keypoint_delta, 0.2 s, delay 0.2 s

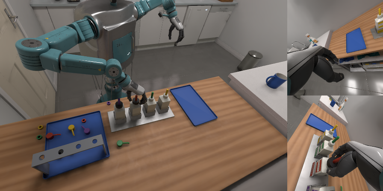R 12 554 454, -1 100 0, 99 1 -17, 41, tips 15 19 124, 24 75 126, 6 75 126. L 258 432 932, 0 100 0, -82 0 58, 46, tips 15 -16 124, 23 -77 125, 6 -77 126. Base. Camera 710, 7 75 66, 100 -10 0

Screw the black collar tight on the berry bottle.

R501500500502499457498499540i500500500m500500500 L500500500504500498497500503t500500500i500500500m500500500 B500500500
